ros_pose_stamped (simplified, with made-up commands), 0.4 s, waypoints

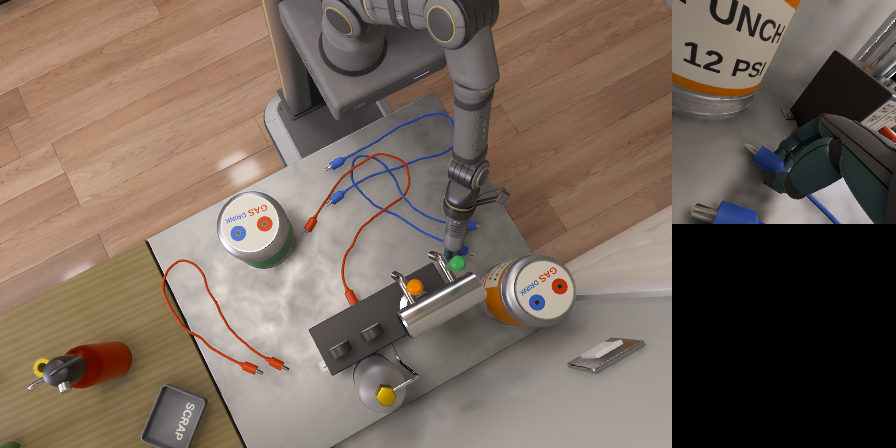R 549 4 16, 21 12 -97, 65 -76 5, 12, tips 13 25 104, 17 52 105, 3 47 104. Base. Camera 553 -296 1146, -15 8 -99, 46 89 0
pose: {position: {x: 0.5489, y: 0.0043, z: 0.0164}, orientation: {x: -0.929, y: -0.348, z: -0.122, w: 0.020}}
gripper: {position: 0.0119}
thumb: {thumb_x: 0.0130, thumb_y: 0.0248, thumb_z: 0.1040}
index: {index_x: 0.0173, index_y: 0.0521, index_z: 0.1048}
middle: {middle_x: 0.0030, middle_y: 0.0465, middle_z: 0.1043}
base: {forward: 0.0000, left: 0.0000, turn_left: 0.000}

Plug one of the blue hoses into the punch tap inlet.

pose: {position: {x: 0.5263, y: -0.0129, z: 0.0726}, orientation: {x: -0.958, y: -0.264, z: -0.107, w: -0.027}}
gripper: {position: 0.0000}
thumb: {thumb_x: 0.0130, thumb_y: 0.0357, thumb_z: 0.1011}
index: {index_x: 0.0173, index_y: 0.0451, index_z: 0.1028}
middle: {middle_x: 0.0040, middle_y: 0.0435, middle_z: 0.1034}
base: {forward: 0.0002, left: 0.0000, turn_left: 0.000}
